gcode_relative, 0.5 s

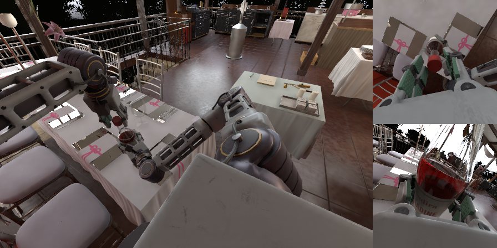R 557 -368 157, 93 -36 -5, -34 -93 16, 68. L 513 -322 326, 19 -24 -95, -77 -63 1, 48. Camera 71 -78 682, 38 -65 -66, -86 -51 0

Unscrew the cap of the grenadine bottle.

T1 G91 G1 X0.0 Y0.0 Z0.0 A0.0 B0.0 C0.0 S58.6
T2 G91 G1 X0.3 Y0.4 Z-0.4 A-0.1 B0.0 C0.2 S0.0
